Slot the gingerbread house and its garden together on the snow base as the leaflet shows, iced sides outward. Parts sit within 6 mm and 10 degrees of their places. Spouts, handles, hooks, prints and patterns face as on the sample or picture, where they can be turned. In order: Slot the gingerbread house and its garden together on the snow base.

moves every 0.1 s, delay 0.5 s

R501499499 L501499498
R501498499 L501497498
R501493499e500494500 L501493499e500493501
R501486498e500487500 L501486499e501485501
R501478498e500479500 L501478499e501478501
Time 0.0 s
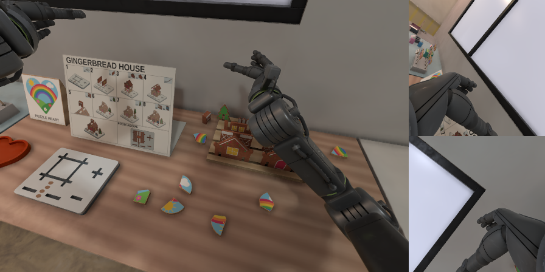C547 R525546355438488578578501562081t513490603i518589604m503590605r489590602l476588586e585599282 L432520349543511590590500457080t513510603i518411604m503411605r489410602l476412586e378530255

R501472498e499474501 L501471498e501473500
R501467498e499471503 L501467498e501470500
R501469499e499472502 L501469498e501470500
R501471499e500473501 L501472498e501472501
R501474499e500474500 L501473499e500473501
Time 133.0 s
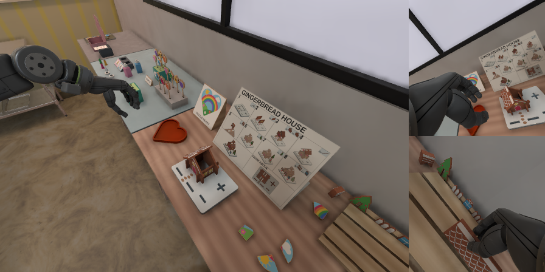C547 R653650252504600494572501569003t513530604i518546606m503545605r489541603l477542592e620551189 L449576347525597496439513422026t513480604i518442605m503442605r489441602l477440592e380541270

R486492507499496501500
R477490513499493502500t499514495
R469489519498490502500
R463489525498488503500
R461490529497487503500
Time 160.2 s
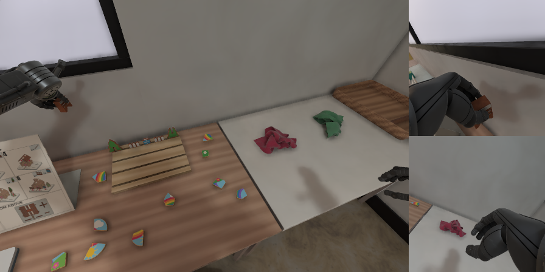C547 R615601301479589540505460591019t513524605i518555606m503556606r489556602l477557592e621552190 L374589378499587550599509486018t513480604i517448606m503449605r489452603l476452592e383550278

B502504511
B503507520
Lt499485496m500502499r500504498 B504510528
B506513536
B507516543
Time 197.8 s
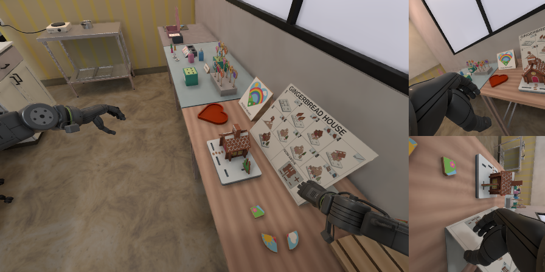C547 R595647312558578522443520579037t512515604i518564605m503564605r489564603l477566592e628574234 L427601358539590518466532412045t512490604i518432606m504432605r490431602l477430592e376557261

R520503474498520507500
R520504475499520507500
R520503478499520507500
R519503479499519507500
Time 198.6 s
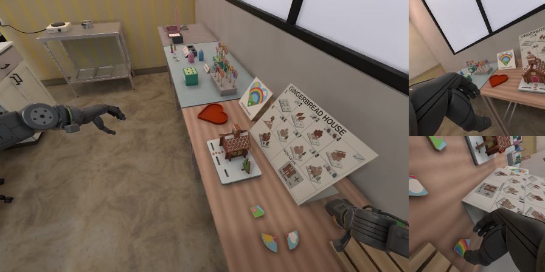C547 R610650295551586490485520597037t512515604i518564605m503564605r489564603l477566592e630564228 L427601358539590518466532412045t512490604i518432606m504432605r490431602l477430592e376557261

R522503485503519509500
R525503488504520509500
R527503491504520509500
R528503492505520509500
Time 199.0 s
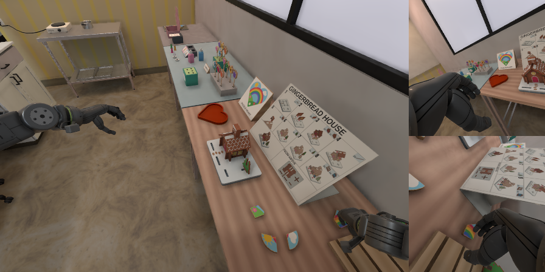C547 R616651288540589480504520598037t512515604i518564605m503564605r489564603l477566592e630559226 L427601358539590518466532412045t512490604i518432606m504432605r490431602l477430592e376557261

R528503493505519509500
R528503493506519508500
R528502494507518508500
R528503495508518508500
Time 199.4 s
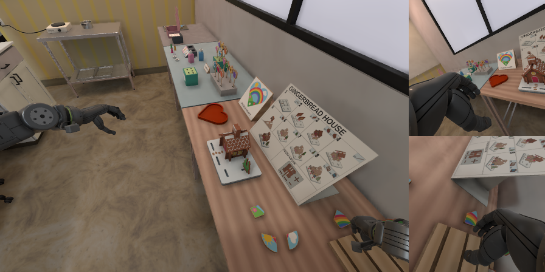C547 R622652283526593475524519595037t512515604i518564605m503564605r489564603l477566592e631553224 L427601358539590518466532412045t512490604i518432606m504432605r490431602l477430592e376557261

R529503496509518507500
R529503497510518507500
R529502498510518506500
R528502498510518506500
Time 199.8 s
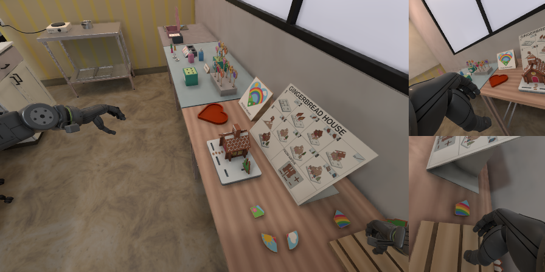C547 R631654281510597476543517589037t512515604i518564605m503564605r489564603l477566592e630550223 L427601358539590518466532412045t512490604i518432606m504432605r490431602l477430592e376557261

R527503498510518505500
R526503498511517504500
R524502500511515503500
R522502500510514502500
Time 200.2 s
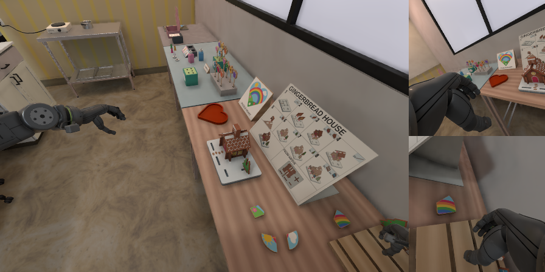C547 R640655280496599486560514579037t512515604i518564605m503564605r489564603l477566592e630549222 L427601358539590518466532412045t512490604i518432606m504432605r490431602l477430592e376557261

R520502501509513501500
R519502501509513501500
R519502501509513500500
R519502501509513500500
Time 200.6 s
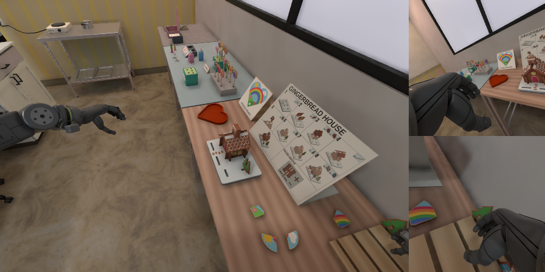C547 R650656280488599500575509566037t512515604i518564605m503564605r489564603l477566592e630550222 L427601358539590518466532412045t512490604i518432606m504432605r490431602l477430592e376557261

R519502502510513500500
R518502503510513500500
R516503503509512500500
R513504504507510500500
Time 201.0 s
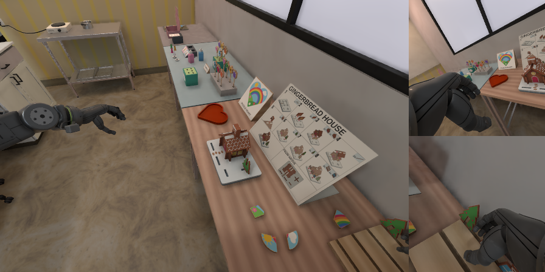C547 R657657281487598513584504554037t512515604i518564605m503564605r489564603l477566592e630552222 L427601358539590518466532412045t512490604i518432606m504432605r490431602l477430592e375557261

R508504503505507500500
R504503503
R501502501
hold
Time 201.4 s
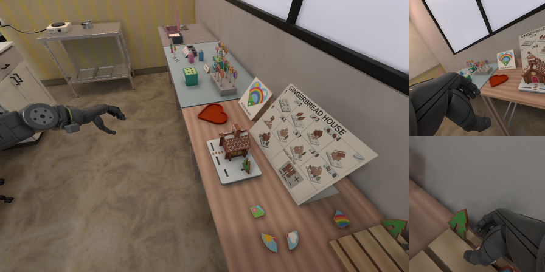C547 R664658283489596526591499540037t512515604i518564605m503564605r489564603l477566592e630555222 L427601358539590518466532412045t512490604i518432606m504432605r490431602l477430592e375557261

hold
hold
hold
hold
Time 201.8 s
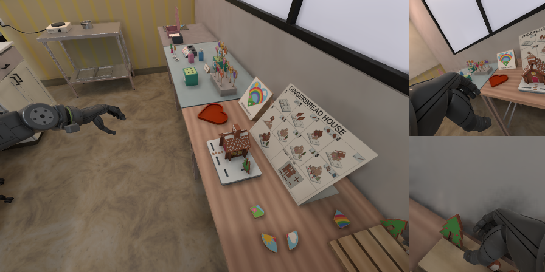C547 R667659284492594533595497531037t512515604i518564605m503564605r489564603l477566592e630558224 L427601358539590518466532412045t512490604i518432606m504432605r490431602l477430592e375557261

R499500499
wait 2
R498501501t500506500i500496500m501496500r500494500l500497500
R498503503
R497508507500501500500t500506500i500496500m500496500r500494500l500497500
R497512510t500505500i500496500m500496500r500494500l500496500
R496515513t500504500i500496500m500496500r500494500
R496515513t500504500i500496500m500496500r500494500l500496500
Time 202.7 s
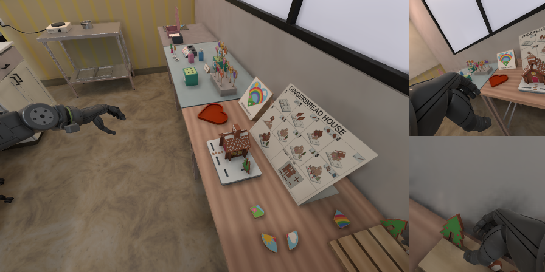C547 R667660284492594533595497531037t512515604i518564605m503564605r489564603l477566592e630559224 L427601358539590518466532412045t512490604i518432606m504432605r490431602l477430592e375557261

R497512510t500504500i500496500m500496500r500494500l500495500
R497507506t500504500i500496500m500496500r500494499l500495500
R498503502t500504500i500496500m500496500r500494499l500494500
Rt500505500i500496500m500496500r500494500l500494500
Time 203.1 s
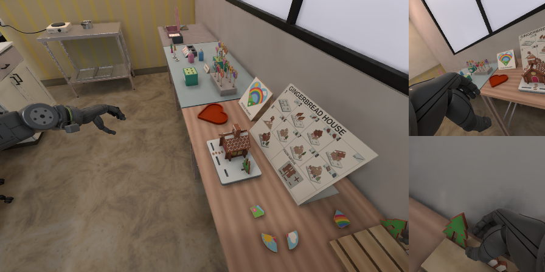C547 R667662287492594533595497530025t512522605i518559605m503559605r489557603l477562592e630561226 L427601358539590518466532412045t512490604i518432606m504432605r490431602l477430592e376557261

Rt500505500i500496500m500496500l500494500
Rt500505500i500495500m500496500r500497500l500494500
Rt500505500i500495500m500496500l500494500
Rt500502499i500499500m499500500r500501500l500497499
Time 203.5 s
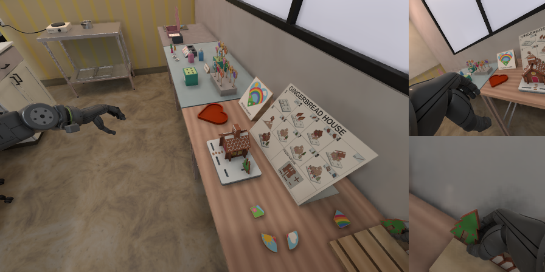C547 R666667291492594533595497530015t513527605i518554605m504554605r489549602l477556592e629566228 L427601358539590518466532412045t512490604i518432606m504432605r490431602l477430592e375557261

Rt501507497i500497498m500499499
Rt501513495i499495497m500498498
Rt502515494i499493497m501497498
R500499499t501513495
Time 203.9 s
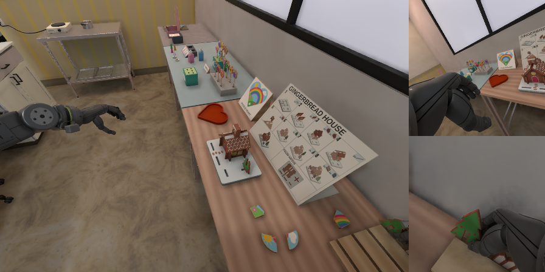C547 R666667291492594533595497530006t513531605i518549606m504549605r489543602l477548592e629567229 L427601358539590518466532412045t512490604i518432606m504432605r490431602l477430592e376557261

R500498499i500492498m500496499
R500496499t501511496
R500492499i500491497m500495498
R499488499
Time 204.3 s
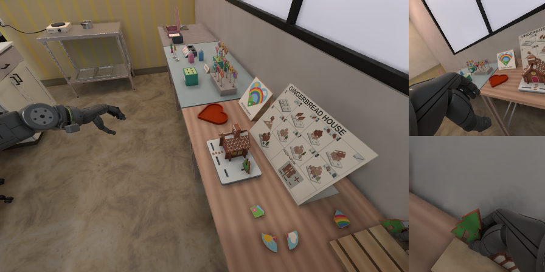C547 R666667291492594533595497530004t513533604i518549605m503549605r489544602l477545591e629567229 L427601358539590518466532412045t512490604i518432606m504432605r490431602l477430592e376557261

R499484499
R499482499
R500484499
R500487499
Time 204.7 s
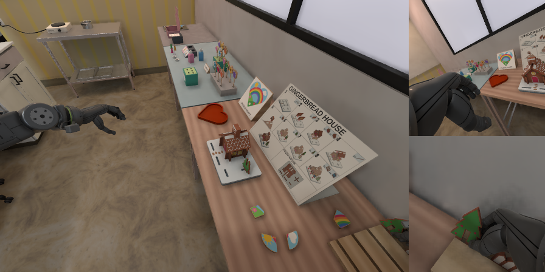C547 R666667291492594533595497530003t513534604i518549606m503549605r489544602l477545591e629567229 L427601358539590518466532412045t512490604i518432606m504432605r490431602l477430592e375557261

hold
hold
hold
hold
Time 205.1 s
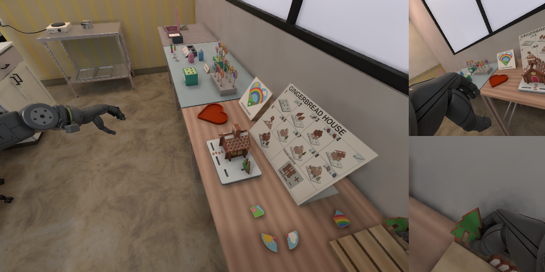C547 R666662291492594533595497530003t513533604i518549605m503549605r489544602l477545591e630563227 L427601358539590518466532412045t512490604i518432606m504432605r490431602l477430592e375557261

R498498499
R496496499500499500500
R489492499500496500500
R482488499500493500500
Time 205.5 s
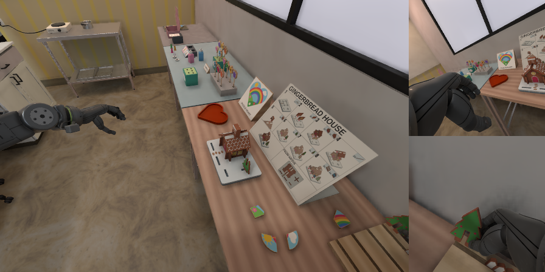C547 R666659291492594533595497530003t513533604i518549605m503549605r489544602l477545591e630561226 L427601358539590518466532412045t512490604i518432606m504432605r490431602l477430592e375557261

R471485500500490500500
R463482501501487500500
R456481505501485500500
R454481509501484500500
R453482513501484500500
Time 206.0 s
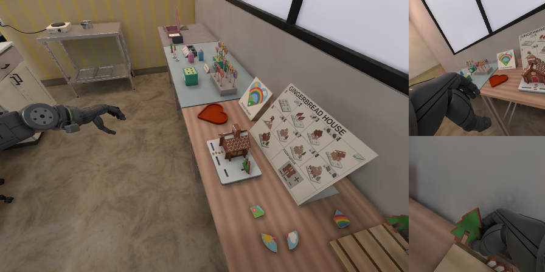C547 R664658291491594533595497533003t513533604i518549605m503549605r489544602l477545591e630559225 L427601358539590518466532412045t512490604i518432606m504432605r490431602l477430592e375557261

R453483515500484500500
R454484518500484500500
R454485520500484501500
R454486521501483501500
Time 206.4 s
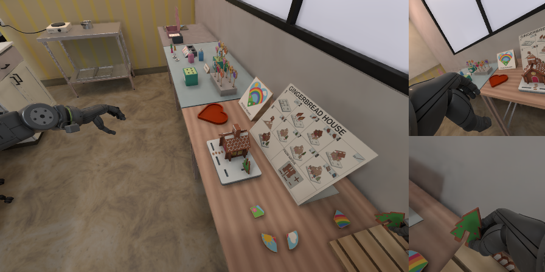C547 R651652292487594532589497546003t513533604i518549605m503549605r489544602l477545591e630554222 L427601358539590518466532412045t512490604i518432606m504432605r490431602l477430592e376557261

R454487523501483501500
R455488524501483500500
R456488524501484500500
R461489523501486500500
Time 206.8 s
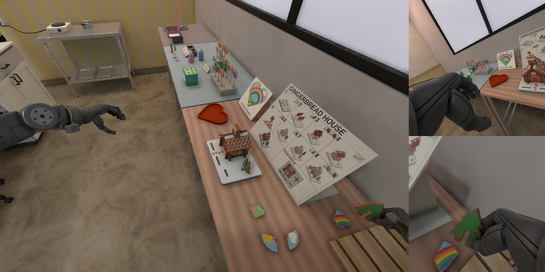C547 R635646298482594529578496562003t513533604i518549605m503549605r489544602l477545591e630551221 L427601358539590518466532412045t512490604i518432606m504432605r490431602l477430592e376557261

R465491521501487501500
R467492521501487501500
R466492521501487501500
R462492525501486500500
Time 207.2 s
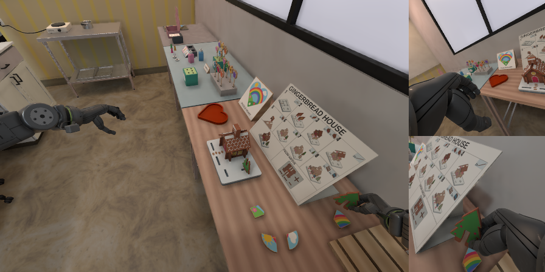C547 R619642306476594525565496576003t513533604i518549605m503549605r489544602l477545591e630552222 L427601358539590518466532412045t512490604i518432606m504432605r490431602l477430592e376557261

R458491528501484500500
R456492531500483500500e496524527
R456492532500483501500
R456492533501483501500
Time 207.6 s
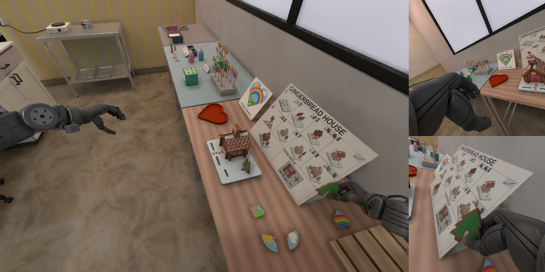C547 R607639313472594522552496586003t513533604i518549605m503549605r489544602l477545591e631556225 L427601358539590518466532412045t512490604i518432606m504432605r490431602l477430592e376557261

R457493532501483500500
R457494533501483500500
R458495533501483500500
R458497534501484500500
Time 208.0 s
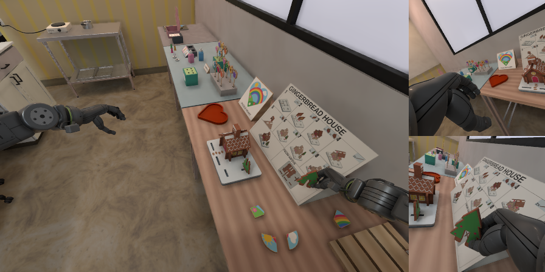C547 R593637323469594516535496594003t513533604i518549605m503549605r489544602l477545591e630564232 L427601358539590518466532412045t512490604i518432606m504432605r490431602l477430592e376557261

R460498534501484500500
R461500534501484501500
R464502533501485501500
R469505531501486501500e476506540
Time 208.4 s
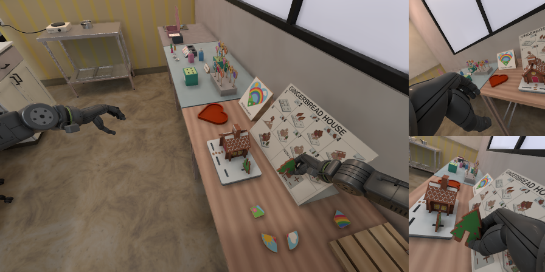C547 R578635335466593510515495599003t513533604i518549605m503549605r489544602l477545591e627572243 L427601358539590518466532412045t512490604i518432606m504432605r490431602l477430592e376557261

R474508528501487500500
R480512525501488500500
R484514521501490500500
R490517515501492500500
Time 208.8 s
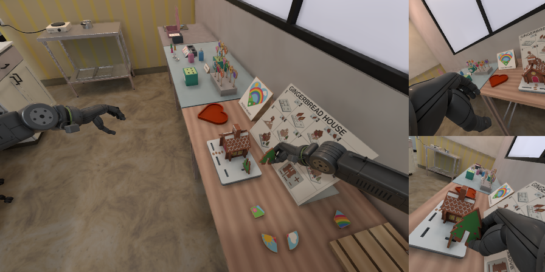C547 R564635346464593503496495600003t513533604i518549605m503549605r489544602l477545591e621577257 L427601357539590518466532412045t512490604i518432606m504432605r490431602l477430592e376556261

R495516510501495500500
R499513504
R500509501500499500500
hold
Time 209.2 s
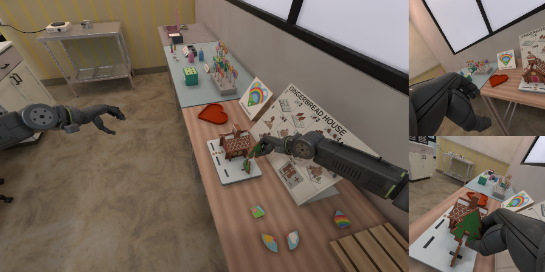C547 R555638356463593498480495598003t513533604i518549605m503549605r489544602l477545591e613579270 L427601357539590518466532412045t512490604i518432606m504432605r490431602l477430592e376556261

hold
hold
hold
hold
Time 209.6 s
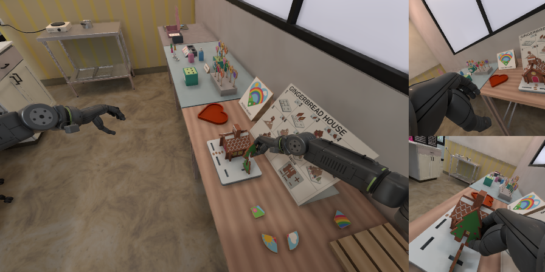C547 R553643360463593496474494597003t513533604i518549605m503549605r489544602l477545591e607583274 L427601357539590518466532412045t512490604i518432606m504432605r490431602l477430592e376556260

hold
R502499498
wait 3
R501502498
R501504498501500500500
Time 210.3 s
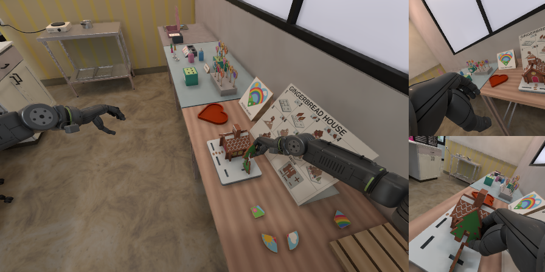C547 R553644360463593496474494596003t513533604i518549605m503549605r489544602l477545591e607583275 L427601357539590518466532412045t512490604i518432606m504432605r490431602l477430592e376556261

R501510498
R501515498
R501521498t501510497i499491497
R500522498
R500519498
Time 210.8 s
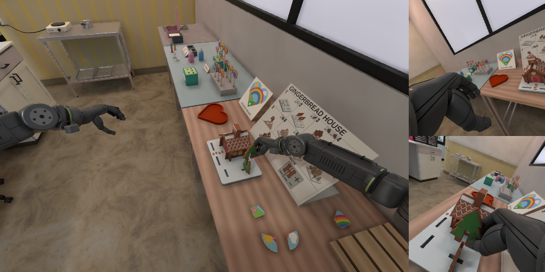C547 R553645360463593496474494596003t513533604i518549605m503549605r489544602l477545591e607583275 L427601357539590518466532412045t512490604i518432606m504432605r490431602l477430592e376556261

R500513498t502512496
R500507499
hold
hold
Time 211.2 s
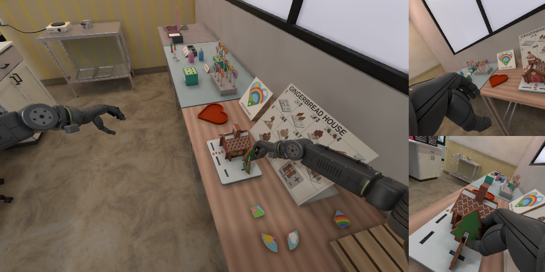C547 R553650359463593496474494596003t512533604i518548605m503549605r489544602l477545591e606586274 L427601357539590518466532412045t512490604i518432606m504432605r490431602l477430592e376556261

hold
hold
R501499499498501500500
R501500499496501500500
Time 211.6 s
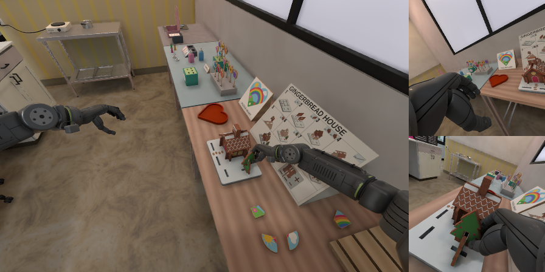C547 R553655359463593496474494596003t512532605i517548605m503548605r489544602l477545591e604589274 L427601357539590518466532412045t512490604i518432606m504432605r490431602l477430592e376556260

R501500499496501500500
R500501499497500500500
R501503499
R501504499
R500505499
R500506499
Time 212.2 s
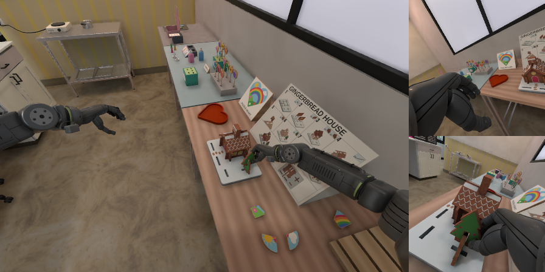C547 R553655359463593495475495597003t512532605i517548605m503548605r489544602l477545591e603589275 L427601357539590518466532412045t512490604i518432606m504432605r490431602l477430592e376556261

R500506499
R501507499
R500506499
R500506499
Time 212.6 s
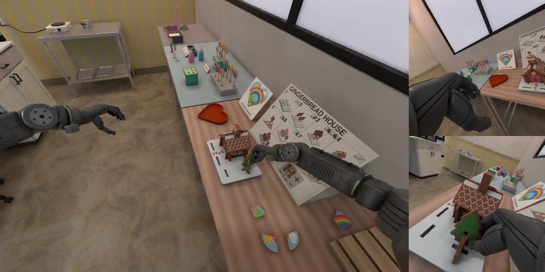C547 R553656359463593492475498597003t512532605i517548605m503548605r489544602l477545591e602589276 L427601357539590518466532412045t512490604i518432606m504432605r490431602l477430592e376556260

R500506499
R500506498
R500506498
R501506499
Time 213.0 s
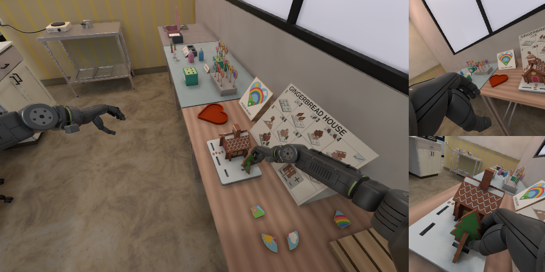C547 R553658359463593492475498597003t512532605i517548605m503548605r489544602l477545591e601591276 L427601357539590518466532412045t512490604i518432606m504432605r490431602l477430592e376556260

R501506499
R500506499
R500506499
R500506499
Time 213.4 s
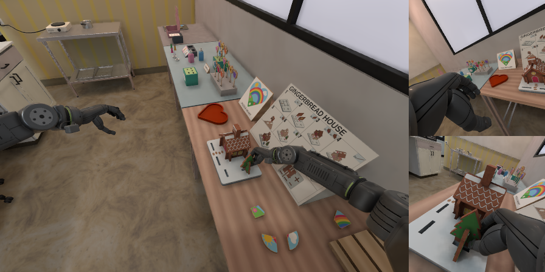C547 R553661359463593492475498597003t512532605i517548605m503548605r489544602l477545591e600592276 L427601357539590518466532412045t512490604i518432606m504432605r490431602l477430592e376556260

R501506499
R500506498
R501506498
R500506499
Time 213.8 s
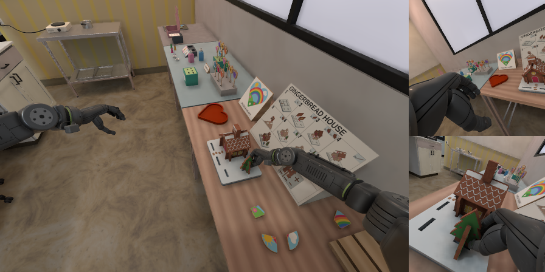C547 R553663359463593492475498597003t512532605i517548605m503548605r489544602l477545591e598593276 L427601357539590518466532412045t512490604i518432606m504432605r490431602l477430592e376556260

hold
hold
R500499499
hold
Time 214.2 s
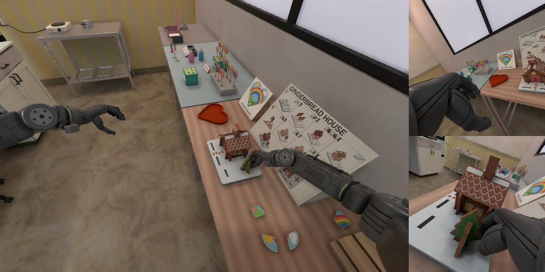C547 R553666360463593492475498597003t512532605i517548605m503548605r489544602l477545591e597595276 L427601357539590518466532412045t512490604i518432606m504432605r490431602l477430592e376556261

hold
hold
hold
hold
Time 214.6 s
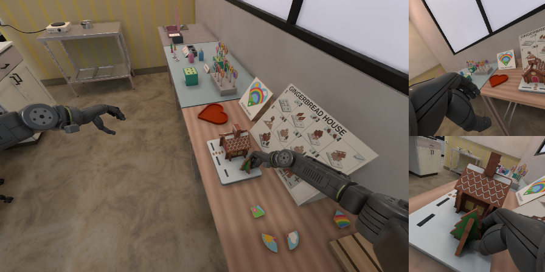C547 R553667360463593492475498597003t513532605i517548605m503548605r489544602l477545591e596596277 L427601357539590518466532412045t512490604i518432606m504432605r490431602l477430592e376557261

R501499498t501510497i500494498m500497499
Rt500504499i500498499m500499500
Rt500499500i500501500m500501500
Rt500499500r500502500l500502500
